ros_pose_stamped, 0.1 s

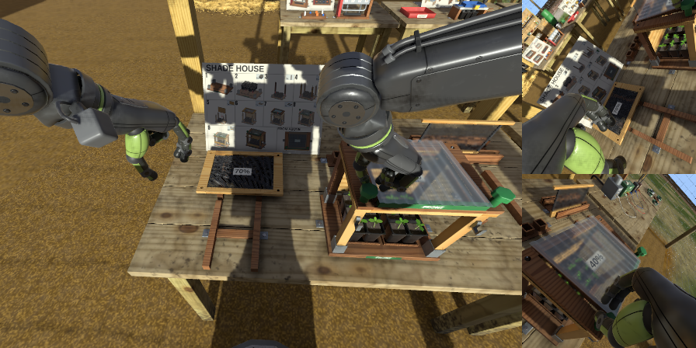R 392 -188 273, -1 -1 -100, 16 -99 0, 13, tips 24 39 120, 23 68 125, 6 67 124, -10 42 61, -21 39 56. L 384 176 318, 2 3 -100, -81 58 1, 44, tips 16 -17 124, 24 -76 125, 6 -76 125, -10 -40 66, -21 -39 60. Base. Head 2 48. Camera 103 3 609, 67 3 -74, 4 -100 0
right_pose: {position: {x: 0.3921, y: -0.1875, z: 0.2728}, orientation: {x: 0.997, y: 0.081, z: -0.006, w: 0.002}}
right_gripper: {position: 0.0132}
right_thumb: {thumb_x: 0.0239, thumb_y: 0.0395, thumb_z: 0.1204}
right_index: {index_x: 0.0232, index_y: 0.0679, index_z: 0.1249}
right_middle: {middle_x: 0.0061, middle_y: 0.0675, middle_z: 0.1244}
right_ring: {ring_x: -0.0100, ring_y: 0.0420, ring_z: 0.0610}
right_little: {little_x: -0.0213, little_y: 0.0393, little_z: 0.0558}
left_pose: {position: {x: 0.3843, y: 0.1761, z: 0.3176}, orientation: {x: -0.457, y: 0.889, z: 0.011, w: 0.015}}
left_gripper: {position: 0.0440}
left_thumb: {thumb_x: 0.0156, thumb_y: -0.0168, thumb_z: 0.1239}
left_index: {index_x: 0.0235, index_y: -0.0757, index_z: 0.1251}
left_middle: {middle_x: 0.0059, middle_y: -0.0760, middle_z: 0.1249}
left_ring: {ring_x: -0.0102, ring_y: -0.0405, ring_z: 0.0656}
left_little: {little_x: -0.0213, little_y: -0.0385, little_z: 0.0596}
base: {forward: 0.0000, left: 0.0000, turn_left: 0.000}
head: {pan: 0.041, tilt: 0.833}

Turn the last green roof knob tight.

right_pose: {position: {x: 0.3883, y: -0.1847, z: 0.2712}, orientation: {x: 0.996, y: 0.085, z: -0.010, w: 0.001}}
right_gripper: {position: 0.0524}
right_thumb: {thumb_x: 0.0114, thumb_y: 0.0073, thumb_z: 0.1239}
right_index: {index_x: 0.0234, index_y: 0.0760, index_z: 0.1253}
right_middle: {middle_x: 0.0060, middle_y: 0.0769, middle_z: 0.1258}
right_ring: {ring_x: -0.0100, ring_y: 0.0408, ring_z: 0.0654}
right_little: {little_x: -0.0210, little_y: 0.0397, little_z: 0.0584}
left_pose: {position: {x: 0.3833, y: 0.1773, z: 0.3177}, orientation: {x: -0.457, y: 0.889, z: 0.010, w: 0.015}}
left_thumb: {thumb_x: 0.0155, thumb_y: -0.0170, thumb_z: 0.1239}
left_index: {index_x: 0.0236, index_y: -0.0758, index_z: 0.1249}
left_middle: {middle_x: 0.0059, middle_y: -0.0761, middle_z: 0.1249}
left_ring: {ring_x: -0.0103, ring_y: -0.0403, ring_z: 0.0652}
left_little: {little_x: -0.0209, little_y: -0.0386, little_z: 0.0596}
base: {forward: -0.0001, left: 0.0001, turn_left: 0.000}
